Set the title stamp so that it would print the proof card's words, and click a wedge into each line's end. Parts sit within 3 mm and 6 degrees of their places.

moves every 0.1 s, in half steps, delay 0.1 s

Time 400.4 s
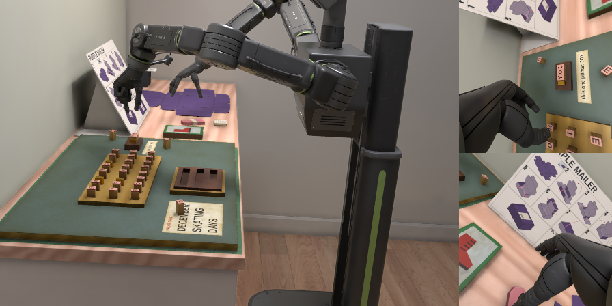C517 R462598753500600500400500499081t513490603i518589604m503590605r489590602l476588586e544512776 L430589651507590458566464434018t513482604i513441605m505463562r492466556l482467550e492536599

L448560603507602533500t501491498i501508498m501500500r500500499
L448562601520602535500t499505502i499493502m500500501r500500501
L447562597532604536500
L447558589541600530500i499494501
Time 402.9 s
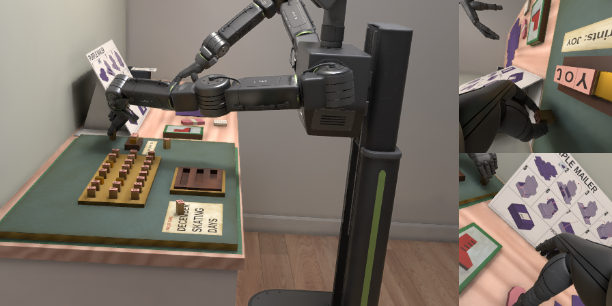C517 R462598753500600500400500499081t513490603i518589604m503590605r489590602l476588586e544511776 L411616686450585518467500406008t512474605i513445605m505463563r492466556l482468550e490570626

L505502497t500498499i500502499
Lt501494498i501506498m500500499r500500499l500499499
L503496497t501489496i501510497m500500497r500500497l501500498
L503490497t502488496i502511497l501500498
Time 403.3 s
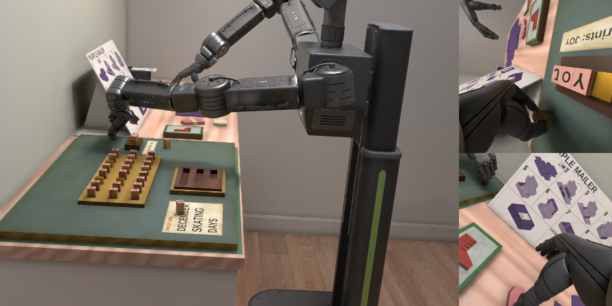C517 R462598753500600500400500499081t513490603i518589604m503590605r489590602l476588586e544511776 L411616686450585518467500406006t512473605i513446605m505463562r492466555l482467550e490571626

L503478497m500500497r500500497l501500498
L505464497m500500497l501500498
L509446494498496502500t501489497r500500498l501500498e489470459
L516432486495488503500i501512496m500500497r500500498l500500498e486462434
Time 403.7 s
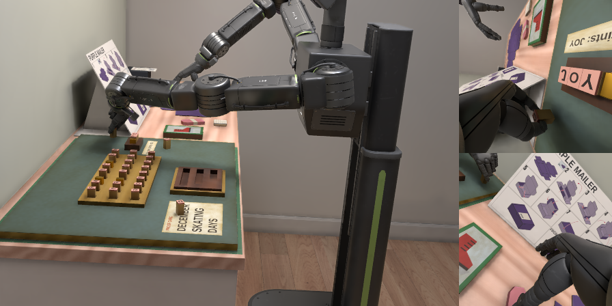C517 R462598753500600500400500499081t513490603i518589604m503590605r489590602l476588586e544511776 L411613686450585518467500406005t513472604i514446605m505463558r492466552l483467547e489570625

L530434469486472503500e490448396
Re495498497 L551448450478454505500m500500497r500500498l500500498e496426378
L571466432470436504500e505398382
L589482418466422503500e515376409
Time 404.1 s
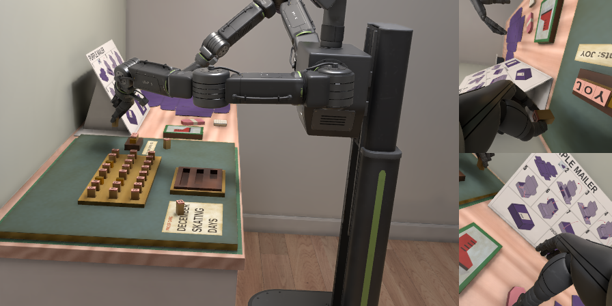C517 R462598753500600500400500499081t513490603i518589604m503590605r489590602l476588586e544511776 L415604681446584502482491402005t513472604i513447605m505463555r492467550l482467545e488562611

L597494408465414499500m500499498r500499498l500499499
L596500402467410497500
L592500396472408496500
L590498395478408494500
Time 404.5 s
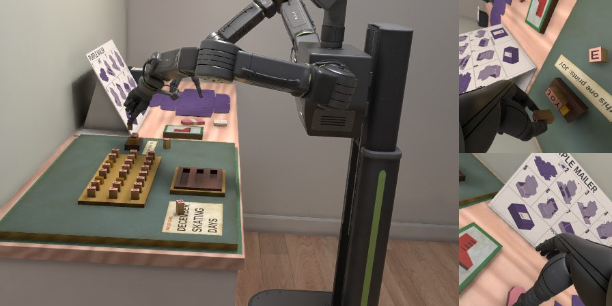C517 R463598753500600500400500499081t513490603i518589604m503590605r489590602l476588586e544511775 L429603666454581464525473407005t513472604i513447605m505462553r492466548l482466543e490544598

L590498395487412495500
L590496393493414497500e523460462
L592498392500416500500r500499499l500499499e528454459
L592496392505418505500e535444456
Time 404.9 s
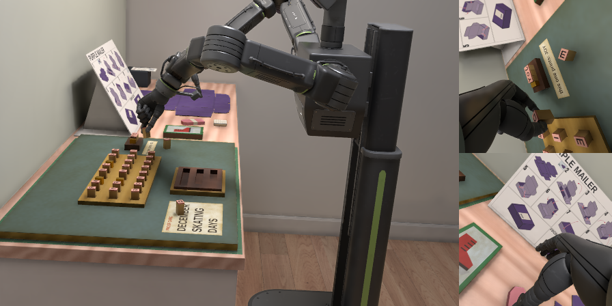C517 R462598753500600500400500499081t513490603i518589604m503590605r489590602l476588586e544511775 L443603649478579443563467430005t513472604i513447605m505462553r492466548l482466543e494536593

L593496392511420512500e544436456
L593496390512424520500e552432456
L595498390514426528500e554434458
L593498392513428534500e555434470
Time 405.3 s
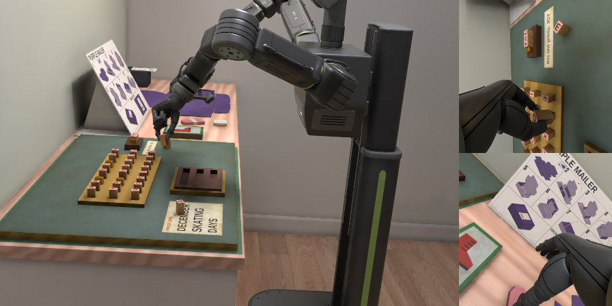C517 R462598753500600500400500499081t513490603i518589604m503590605r489590602l476588586e544511775 L458602632496581442588475460005t513472604i513447605m505462553r492465547l482465542e500526585

L587500400511434534500e550434487
L575502412507444533500e541440508
L556508437503458526500e523454520
L536514458500472518500e505474525
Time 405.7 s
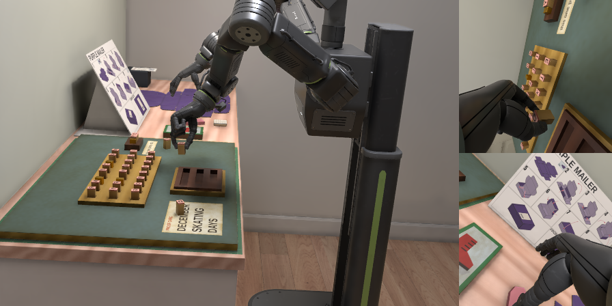C517 R463598753500600500400500499081t513490603i518589604m503590605r489590602l476588586e544511775 L471603617500585447599495491005t513472604i513447605m505462553r492465547l482465542e509516581

L520526477e489496525
L510538488e478514521
L505540495e474522520
L503534497
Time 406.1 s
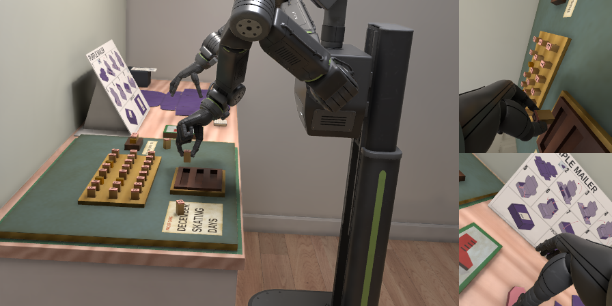C517 R462598753500600500400500499081t513490603i518589604m503590605r489590602l476588586e544511775 L474607613500585447600500500005t513472604i513447605m505462553r492465547l482465542e509514584

L502520500
hold
hold
hold
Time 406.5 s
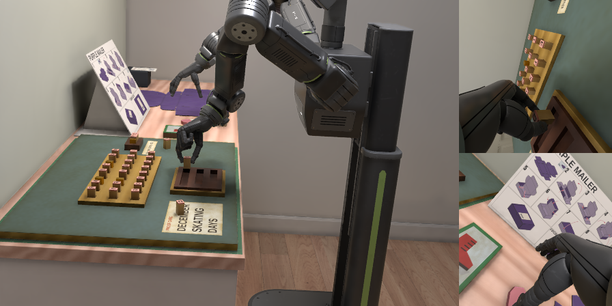C517 R462598753500600500400500499081t513490603i518589604m503590605r489590602l476588586e544511775 L474611613500585447600500500005t513472604i513447605m505462553r492465547l482465542e506517586

hold
hold
hold
L503500497
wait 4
L502500502500498500500
L503502505500496500500
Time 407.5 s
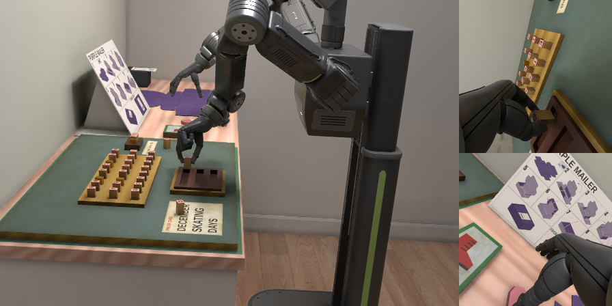C517 R462598753500600500400500499081t513490603i518589604m503590605r489590602l476588586e544511775 L474611613500585447600500500005t513472604i513447605m505462553r492465547l482465542e506517586

L501506506
L501510504
L500514502
L502514502500500502500
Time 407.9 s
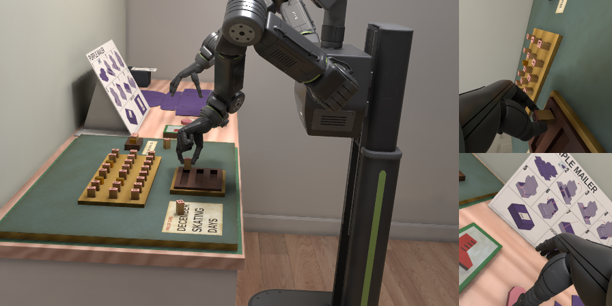C517 R462598753500600500400500499081t513490603i518589604m503590605r489590602l476588586e544511775 L474612614501585447600500501005t513472604i513447605m505462553r492465547l482465542e505517587

L502514502501500504500
L502516502
L502498498500500500500
hold
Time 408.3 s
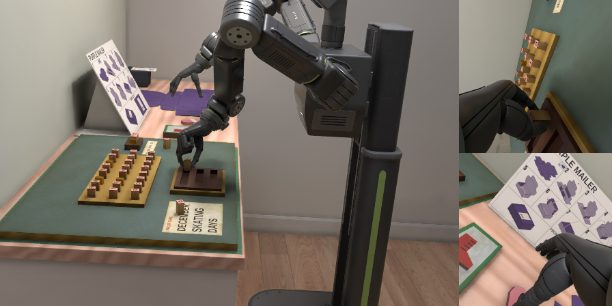C517 R463598753500600500400500499081t513490603i518589604m503590605r489590602l476588586e544511775 L474614614500585447600501502005t512472604i513447605m505462553r492465547l482465542e503519588

hold
hold
hold
hold
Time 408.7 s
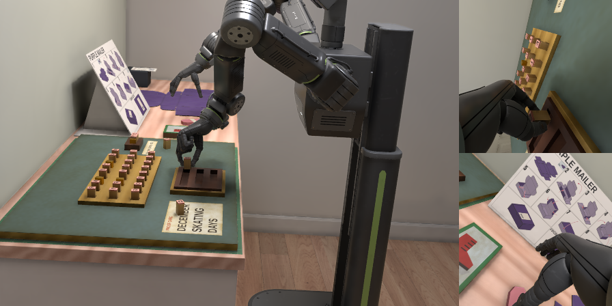C517 R463598753500600500400500499081t513490603i518589604m503590605r489590602l476588586e544511775 L474613614500585447600501502005t512472604i513447605m505462553r492465547l482465542e504519587

L502500498500500502500
L501500496501498504500e499498506
L499500496501496506500e497496515
L499500496499496506500
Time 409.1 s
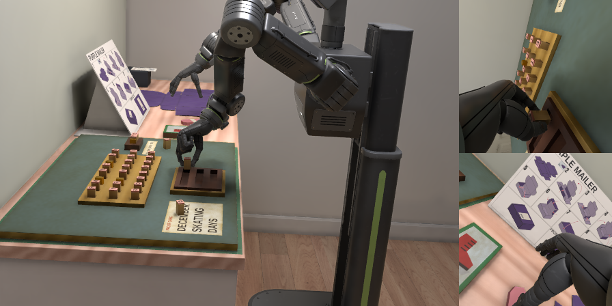C517 R462598753500600500400500499081t513490603i518589604m503590605r489590602l476588586e544511775 L474613614500585447600502502005t513472604i513447605m505462553r492465547l482465542e504519588

L500500498499498506500
hold
hold
hold
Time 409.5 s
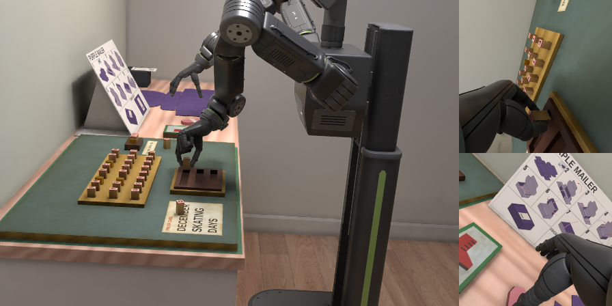C517 R462598753500600500400500499081t513490603i518589604m503590605r489590602l476588586e544511775 L473613613498584447600505503005t513472604i513447605m505462553r492465547l482465542e503518589

hold
L502502500
L504504499502502500500
L504506499502502502500
L502506500
L502508502
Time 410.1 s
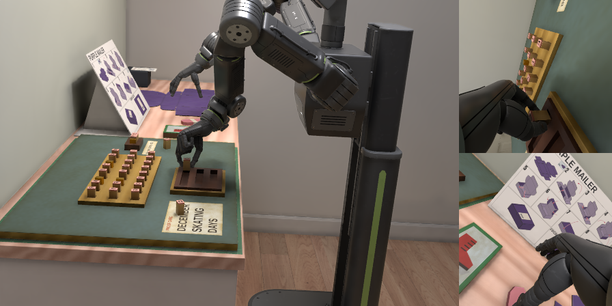C517 R462598753500600500400500499081t513490603i518589604m503590605r489590602l476588586e544511775 L474614614497585447600505503005t513472604i513447605m505462553r492465547l482465542e503519589

L503510503
L503510503
hold
hold
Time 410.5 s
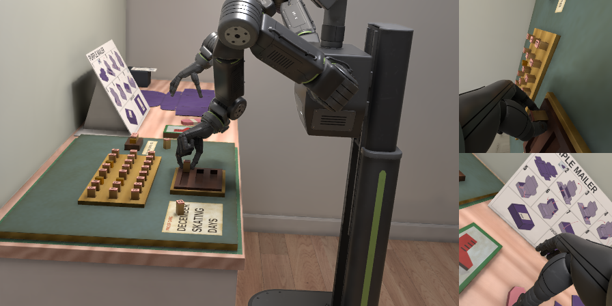C517 R462598753500600500400500499081t513490603i518589604m503590605r489590602l476588586e544511775 L474615614497585447600505502005t512472604i513447605m505462553r492465547l482465542e502520590

L502500498
hold
hold
hold
hold
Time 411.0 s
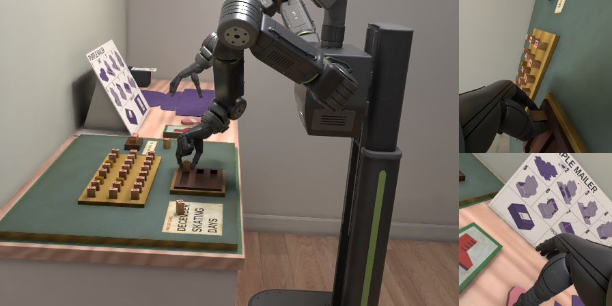C517 R462598753500600500400500499081t513490603i518589604m503590605r489590602l476588586e544511775 L474615614497585447600505502005t511472604i513447605m505462553r492465547l482465542e502520590

hold
L502500498t502491497i501509498r499499500
Lt501496499i500503499r500499500
Lt500501500i500499500r500501500
Lr500501500
Lt500502500i500499500
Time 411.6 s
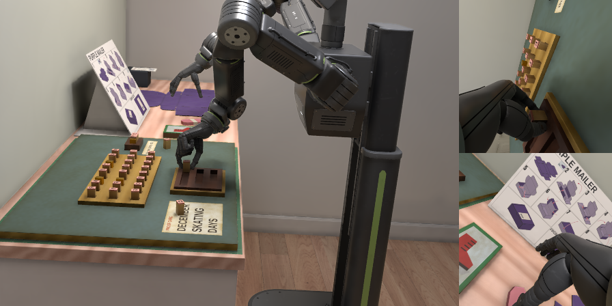C517 R462598753500600500400500499081t513490603i518589604m503590605r489590602l476588586e544511775 L474615614497585447600505502006t511473604i513445605m505462553r492464547l482465542e502520590

Lt500502500i500499500
Lt500502500
Lt500502500
hold
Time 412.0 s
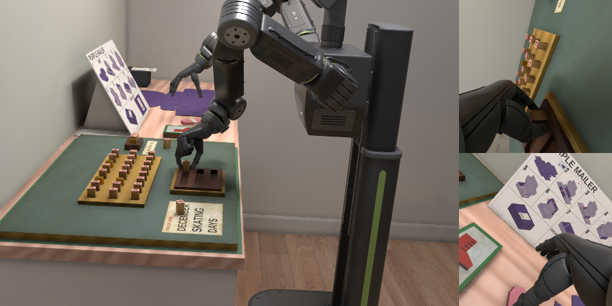C517 R462598753500600500400500499081t513490603i518589604m503590605r489590602l476588586e544511775 L474615614497585447600505502009t511474604i513444605m505462553r492465547l482465542e502520590

Lt501502501i500502500
hold
L502498500
Lt501503500
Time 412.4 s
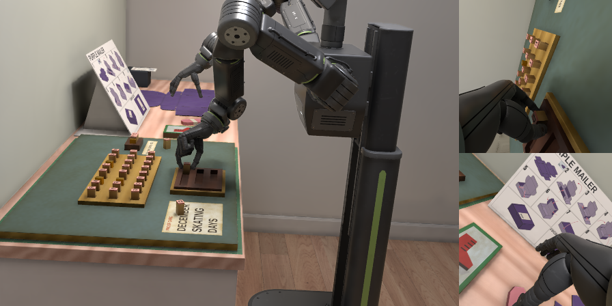C517 R462598753500600500400500499081t513490603i518589604m503590605r489590602l476588586e544511775 L474615614497585447600505502009t511475605i513445605m505462553r492465547l482465542e502520590

Li500500499
hold
L502498498t501502500i500499500
Lt501501500
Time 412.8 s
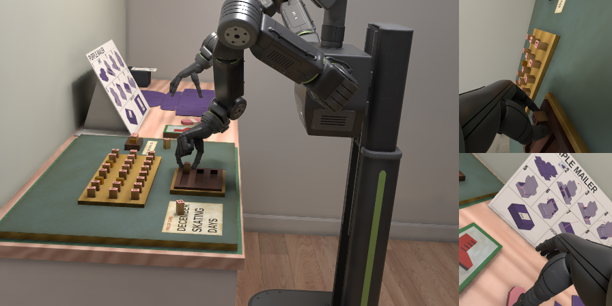C517 R462598753500600500400500499081t513490603i518589604m503590605r489590602l476588586e544511775 L474615614497585447600505502011t511477604i513445605m505462553r492465547l482465542e502520590

Lt501500500
Lt500499500
hold
Lt500501500m500501502r500500501l500500501
Lm500501505r500499504l500501504
Li500499500r500500504l500501503
Lt501501500l501502503
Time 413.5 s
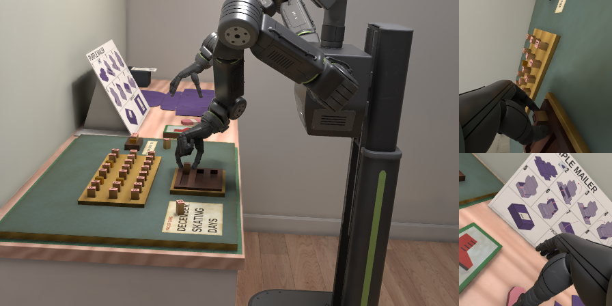C517 R462598753500600500400500499081t513490603i518589604m503590605r489590602l476588586e544511775 L474615614497585447600505502012t512478605i513444605m505463555r492465548l482466544e502520590

L502496500t501500500i500499500m500500502r500502503l501501504
L500492500m500500502r500502503
L500482500
L500474500t500501500i500499500m500500502r500500502l500500501e515476501
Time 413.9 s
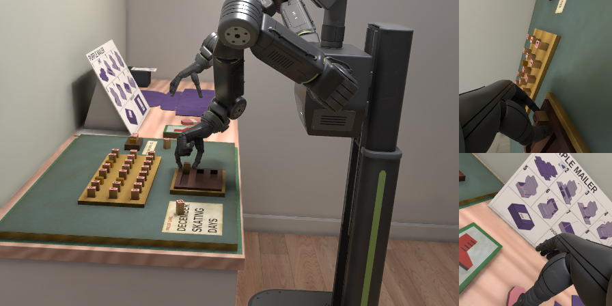C517 R462598753500600500400500499081t513490603i518589604m503590605r489590602l476588586e544511775 L474615614497585447600505502013t512479605i513443605m505463558r492467553l482467549e502519590

L498464502502498500500m500500502l500500501e521468502
L498458511504496499500m500500502e523466503
L490460531509488496500m500500502e518462527
L481468555517478494500m500500502e508470545
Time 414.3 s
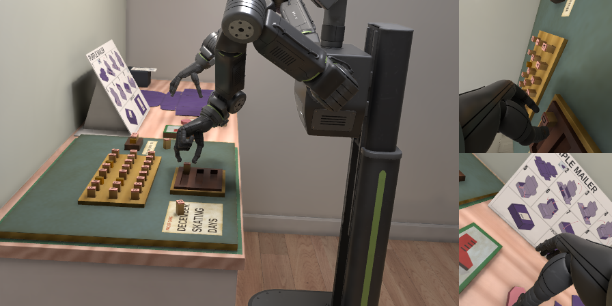C517 R462598753500600500400500499081t513490603i518589604m503590605r489590602l476588586e544511775 L473610615497585448600505503014t512480604i513441605m505464561r492467555l482467550e505515590

L471476582525466495500e492486557
L465484602532460495500e480506558
L461490615536456498500e470522560
L462494619537454502500e466530562
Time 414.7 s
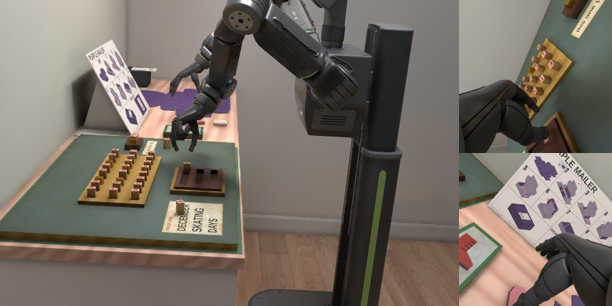C517 R462598753500600500400500499081t513490603i518589604m503590605r489590602l476588586e544511775 L470606626507590458598501518014t512480604i513441605m505464562r492467555l482467550e505512597

L462496621536454507500e467532564
L465498622535454511500e470534570
L465498622534454517500e474534577
L467500622533454520500e479534582
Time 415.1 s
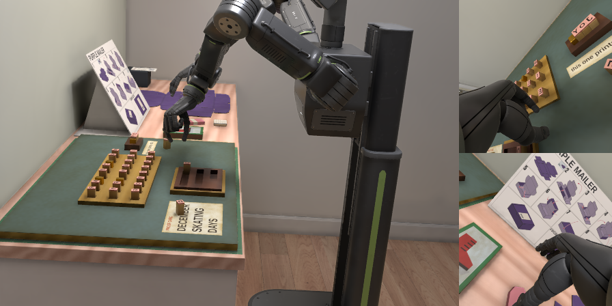C517 R462598753500600500400500499081t513490603i518589604m503590605r489590602l476588586e544511775 L464605645513597478591497542015t512480604i513441605m505464562r492467555l482467550e500516607

L469502611527458523500e480538580
L474508598523464522500e477550566
L481514574516474519500e477552546
L488520548511482514500e478552529
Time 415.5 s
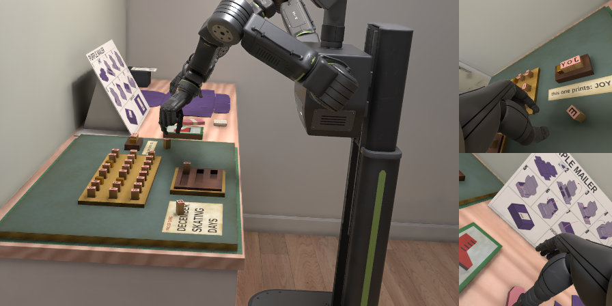C517 R462598753500600500400500499081t513490603i518589604m503590605r489590602l476588586e544511775 L458606664506600495579499561015t512480604i513441605m505464562r492467555l482467550e497522619

L495518524
hold
hold
hold
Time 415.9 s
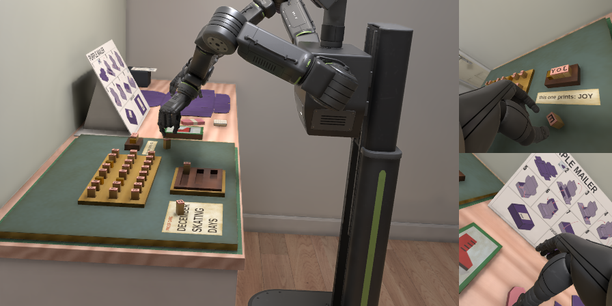C517 R462598753500600500400500499081t513490603i518589604m503590605r489590602l476588586e544511775 L456609670500600500574500567015t512480604i513441605m505464562r492467555l482467550e494528623

hold
L495510503
L490522508
L488534509e486540513
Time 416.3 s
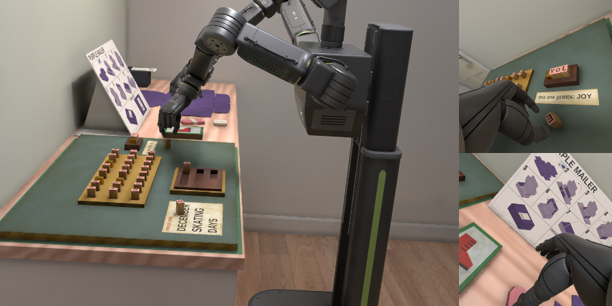C517 R463598753500600500400500499081t513490603i518589604m503590605r489590602l476588586e544511775 L456610670500600500574500567015t512480604i513441605m505464562r492467555l482467550e494529623

L491536508t500497500i499502500e488538509
L497530503t500495500i500504500e489532504
L500520500t500495500i500504500
Lt500496500i500505500
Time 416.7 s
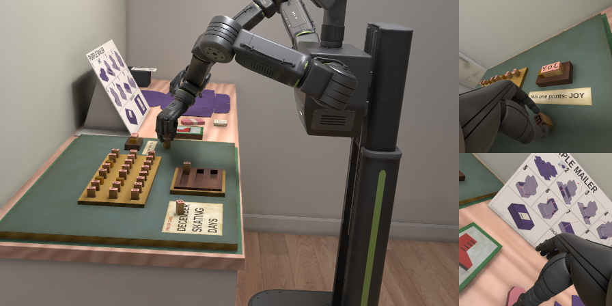C517 R462598753500600500400500499081t513490603i518589604m503590605r489590602l476588586e544511775 L454615672500600500574500567010t512476605i513444605m505464562r492467555l482467550e493534624

L502504498t500496500i500505500
Lt500496500i500503500
Lt501496499i501504499
L502498498t501492497i501508497m500500498r500499499l500500498
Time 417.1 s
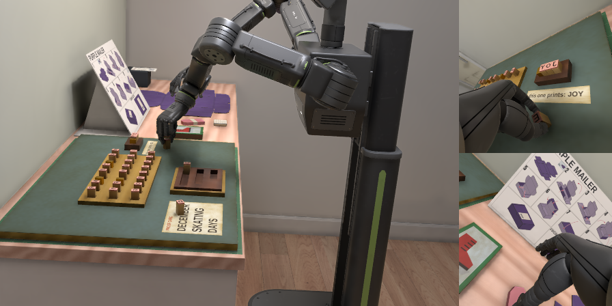C517 R462598753500600500400500499081t513490603i518589604m503590605r489590602l476588586e544511776 L454616672500600500574500567006t512474605i513446606m505464562r492467555l482467550e492535625

L502492498t501488496i502512496m500500497r500500497
L502480500l501500498
L502464498m500500497r500500498l501499498e508478498
L505446493500502500500r500500498e514460491
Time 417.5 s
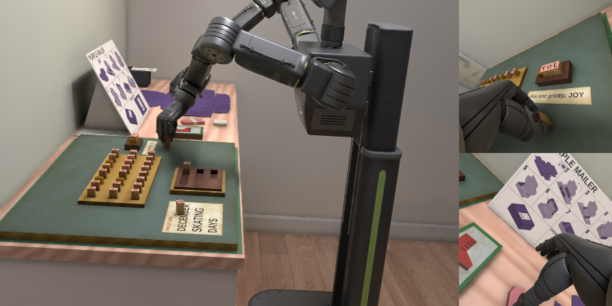C517 R462598753500600500400500499081t513490603i518589604m503590605r489590602l476588586e544511775 L454615672500600500574500567005t513473604i513447605m505463560r492467552l482467548e492535624

L506434482500506498500m500500497r500500498l500500498e518448480
L514436458502514498500e526430458
L522448430503524495500m500500497r500500498l500500498e529426426
L531466397505532493500e533432389
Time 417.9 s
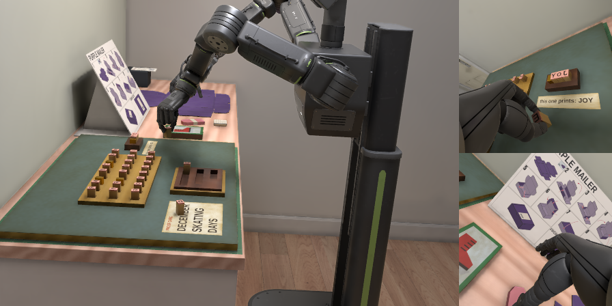C517 R462598753500600500400500499081t513490603i518589604m503590605r489590602l476588586e544511775 L455605669500600500577499564005t513473604i513448605m506463557r492467550l482467546e495527622

L540478373504540491500e537448357
L544488362504544491500m500499498r500499498l500499499e542472334
L547494355503546493500
L549498357502548498500
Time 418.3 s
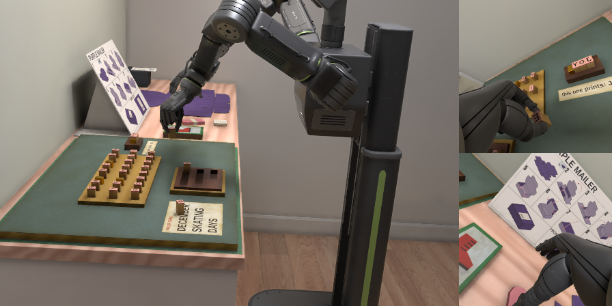C517 R462598753500600500400500499081t513490603i518589604m503590605r489590602l476588586e544511775 L460602650505600502588495547006t513473604i513448605m506463554r492466548l482466544e500518602

L551500356500548500500e576534310
L551500358498548502500m500500499r499499499l500499499e592570298
L550500360499548504500e612606296
L546504370498544509500e625622320
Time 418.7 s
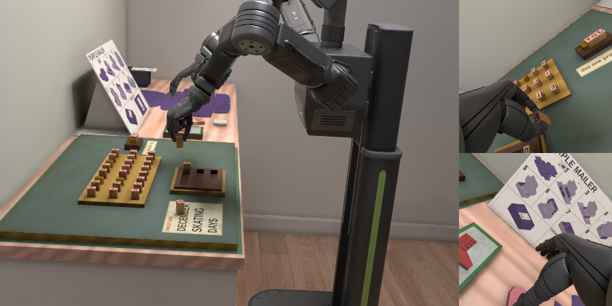C517 R463598753500600500400500499081t513490603i518589604m503590605r489590602l476588586e544511775 L468602628505600501597495522006t513473604i513447605m506462553r492465547l482465543e511521573

L539506385498536509500e626622354
L529510416498526509500e602600403
L521516444499516504500e569572442
L512528471498510502500e536550470
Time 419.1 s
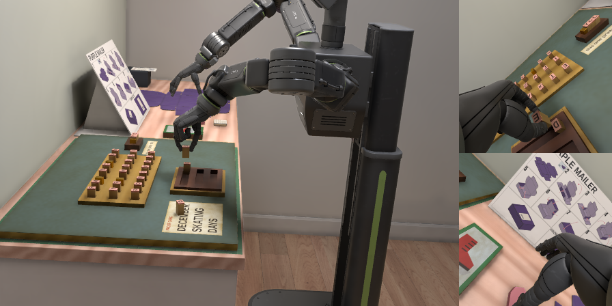C517 R463598753500600500400500499081t513490603i518589604m503590605r489590602l476588586e544511775 L473603611501600500600499503006t513473604i513447605m506462552r491465547l482465543e529539547

L505538487e511542485
L503540495e500536492
L502534498e495528497
L502522500
